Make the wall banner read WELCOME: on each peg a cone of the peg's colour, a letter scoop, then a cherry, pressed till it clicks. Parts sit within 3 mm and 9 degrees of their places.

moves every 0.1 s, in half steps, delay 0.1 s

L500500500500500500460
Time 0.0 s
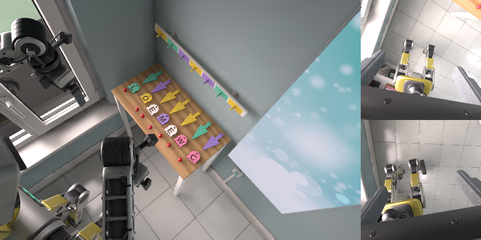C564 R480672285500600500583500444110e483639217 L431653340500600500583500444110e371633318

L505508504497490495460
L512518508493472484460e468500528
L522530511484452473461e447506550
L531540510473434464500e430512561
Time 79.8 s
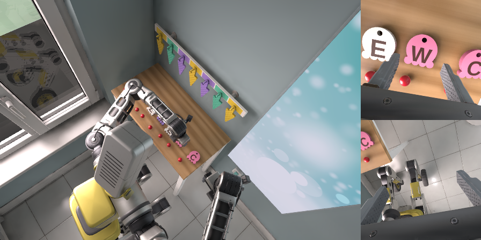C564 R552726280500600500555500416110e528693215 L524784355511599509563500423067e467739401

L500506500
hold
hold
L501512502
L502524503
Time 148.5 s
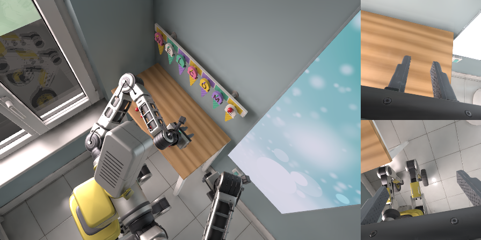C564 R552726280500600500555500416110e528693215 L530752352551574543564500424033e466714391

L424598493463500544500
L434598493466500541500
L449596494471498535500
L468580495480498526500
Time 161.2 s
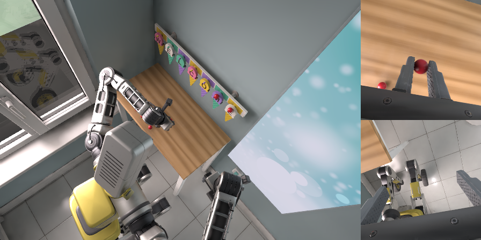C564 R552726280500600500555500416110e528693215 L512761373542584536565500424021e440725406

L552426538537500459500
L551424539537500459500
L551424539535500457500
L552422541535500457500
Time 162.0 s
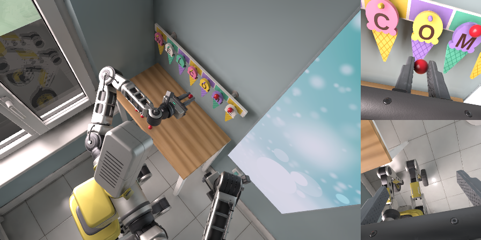C564 R552726280500600500555500416110e528693215 L535728390575518564565500424021e442723405

L535454529515500483500
L525476519
L513490510
hold
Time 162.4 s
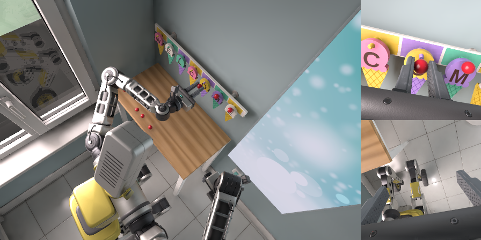C564 R552726280500600500555500416110e528693215 L543717397576501565565500424021e444723404

L500502500
hold
hold
L502500503
L505500506
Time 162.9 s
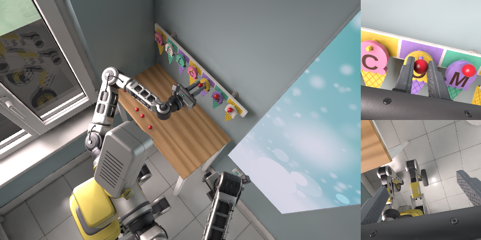C564 R552726280500600500555500416110e528693215 L543717397576501565565500424021e444724404

L509500508502502499500
L509500508
L509500508
L508498507
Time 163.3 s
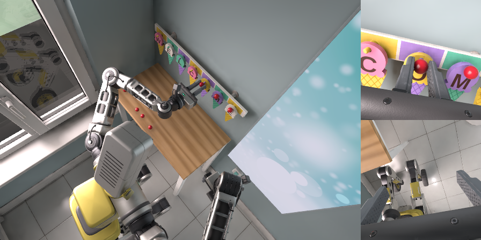C564 R552726280500600500555500416110e528693215 L545717399576500564564500424021e444724405

L508500507
L504502505
hold
hold
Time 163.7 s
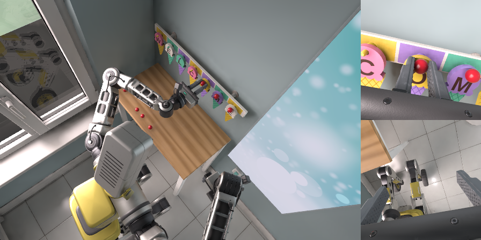C564 R552726280500600500555500416110e528693215 L546717400577499564564500423021e445725405

L506502505
L511502511
L514502512
L513502513
L505502506
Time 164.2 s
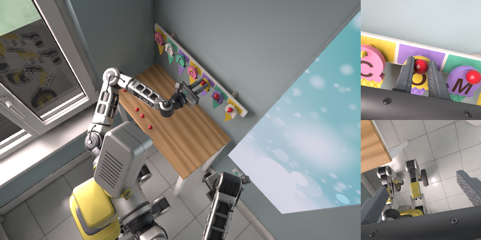C564 R552726280500600500555500416110e528693215 L547717400577500564564500423022e445725405

L498502501
L497502500
hold
hold
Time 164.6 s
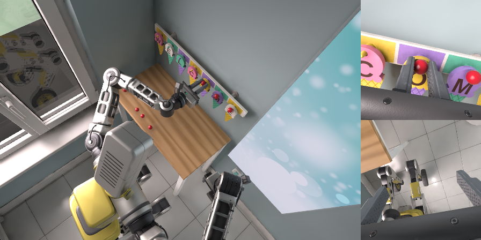C564 R552726280500600500555500416110e528693215 L547717400577500564564500423021e445725405

L500500500
hold
hold
hold
L498500501500500500512
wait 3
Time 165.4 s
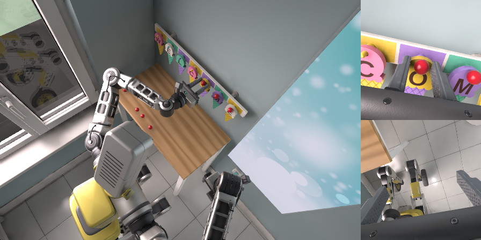C564 R552726280500600500555500416110e528693215 L547717401577500564564500423033e445725405

L491502492
L470506475497498502500
L445516459492498509500
L424538448480500520500e467486500
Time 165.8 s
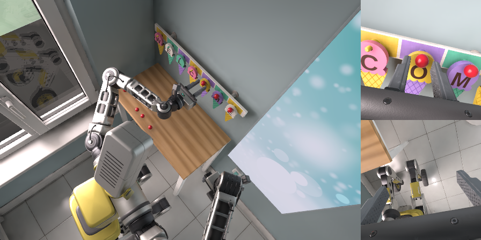C564 R552726280500600500555500416110e528693215 L543718397576502565565500424033e444725405

L408558447472500532500e459484499
L406572454468500540500e458492502
L411580463465500543500e462504504
L415584469462500545500e462508504
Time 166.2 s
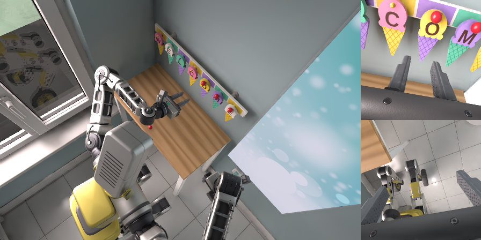C564 R552726280500600500555500416110e528693215 L524731387572532561564500424033e436723405

L418586473460500546500e462510504
L418584475460500546500
L419586477460500546500
L422590477461498548500
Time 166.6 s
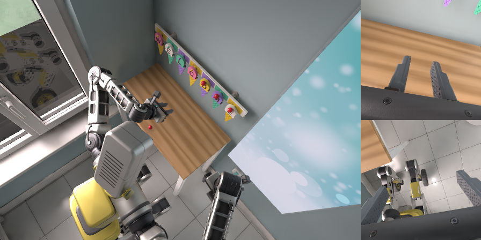C564 R552726280500600500555500416110e528693215 L506749381556569546564500423033e428725406

L424592478462498545500
L426596479463500544500
L432600482466500541500
L448596485471500535500
